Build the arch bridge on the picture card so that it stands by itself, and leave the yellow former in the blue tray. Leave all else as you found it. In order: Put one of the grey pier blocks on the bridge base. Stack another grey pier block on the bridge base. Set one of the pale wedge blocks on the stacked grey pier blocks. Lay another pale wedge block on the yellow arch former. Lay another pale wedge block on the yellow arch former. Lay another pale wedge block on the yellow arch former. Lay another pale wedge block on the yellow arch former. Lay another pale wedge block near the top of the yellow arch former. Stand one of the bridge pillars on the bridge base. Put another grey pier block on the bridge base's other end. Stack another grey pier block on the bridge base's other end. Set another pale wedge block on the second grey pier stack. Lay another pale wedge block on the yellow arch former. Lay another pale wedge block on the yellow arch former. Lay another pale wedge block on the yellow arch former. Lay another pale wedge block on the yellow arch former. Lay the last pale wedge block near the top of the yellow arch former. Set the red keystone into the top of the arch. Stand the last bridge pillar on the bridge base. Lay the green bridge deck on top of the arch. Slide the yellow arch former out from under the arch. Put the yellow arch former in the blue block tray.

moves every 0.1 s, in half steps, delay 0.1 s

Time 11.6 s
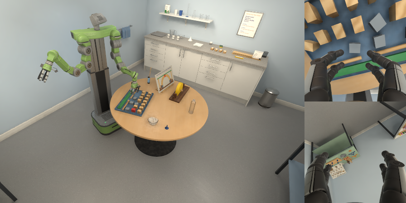C537 R257703585467571438560465428126t518426647i518574647m482574647r482426647e299721663 L459801692500600500441500419056t518536646i518464647m482464647r482536647e411741752

hold
hold
L500520498
L500540500500498500500
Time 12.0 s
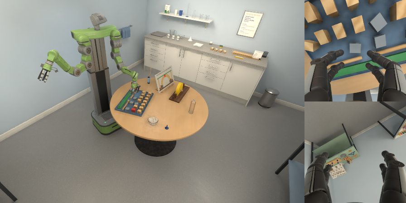C537 R257703584467571438560466428126t518426647i518574647m482574647r482426647e299721663 L459802692500600500441500419056t518536646i518464647m482464647r482536647e411741752

L502548502
L502542500
L500524500
L500508500
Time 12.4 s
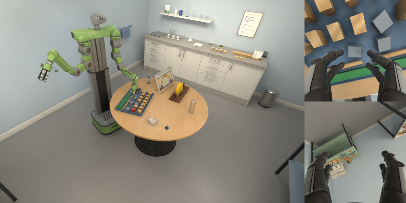C537 R257703585467571438560465428126t518426647i518574647m482574647r482426647e299721663 L460811691499600501442500419056t518536646i518464647m482464647r482536647e412743751

hold
hold
hold
hold
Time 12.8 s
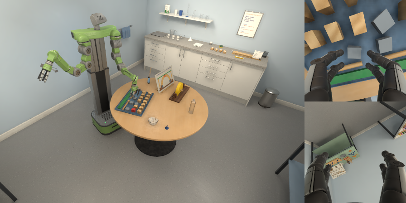C537 R257703584467571438560466428126t518426647i518574647m482574647r482426647e299721663 L460812691500600500442500419056t518536646i518464647m482464647r482536647e412744751

hold
hold
hold
L500514504500500498500
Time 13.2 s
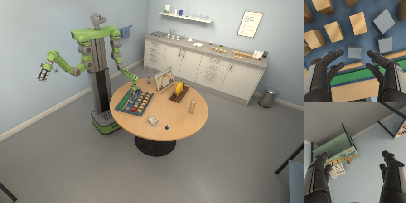C537 R257703584467571438560466428126t518426647i518574647m482574647r482426647e299721663 L460812691500600500442500419056t518536646i518464647m482464647r482536647e412744751

L501528506
L501534508
L501534506498500500500
L500532504
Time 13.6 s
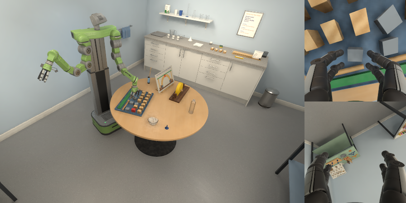C537 R257703584467571438560466428126t518426647i518574647m482574647r482426647e299721663 L460818692500600501442501419056t518536646i518464647m482464647r482536647e411745751

L500526502
L500514502
hold
hold
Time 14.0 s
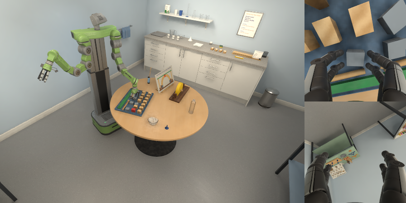C537 R257703584467571438560466428126t518426647i518574647m482574647r482426647e299721663 L460822692500600500442500419056t518536646i518464647m482464647r482536647e412746751

hold
L500500502500502500500
Lt500497500i500503500m500503500r500497500
Lt500495500i500505500m500505500r500495500
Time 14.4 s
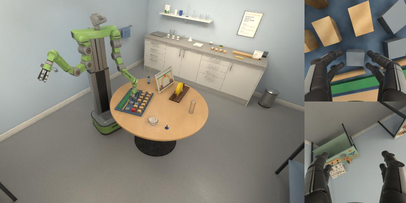C537 R257703584467571438560466428126t518426647i518574647m482574647r482426647e299721663 L460822692500600500441500419056t518536646i518464647m482464647r482536647e412746751

L500502502m500505500
Lt500495500i500505500m500505500r500495500
Lt500496499i500506499m500506499r500494499
Lt500486496i500521494m500521494r500479494
